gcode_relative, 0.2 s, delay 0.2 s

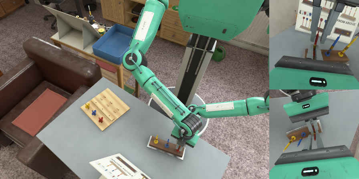R 590 51 108, 1 1 -100, 16 99 1, 16. L 591 54 60, 96 -10 -26, -10 -99 0, 8. Base. Camera 992 -23 1012, -55 -23 -80, -39 92 0

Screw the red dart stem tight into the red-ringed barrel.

T1 G91 G1 X-0.4 Y-0.3 Z0.4 A-0.2 B-0.1 C17.0 S0.4
T2 G91 G1 X0.0 Y0.0 Z0.0 A0.0 B0.0 C0.0 S0.0
